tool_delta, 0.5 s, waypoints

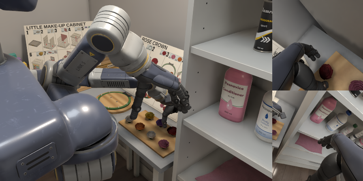R 50 341 535, 0 100 0, 92 0 39, 96, tips 15 -12 123, 21 106 124, 4 106 125, -13 107 122, -28 104 102. L 150 609 861, 0 100 0, -91 -1 -41, 64, tips 15 -7 124, 24 -86 125, 6 -86 125, -10 -40 66, -22 -39 60. Base. Camera 678, 0 48 88, 100 0 0

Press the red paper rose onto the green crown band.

R500500500t500500500 L502501532500500500482t500491500i500510500m500510500r500499500l500500500 B500500500
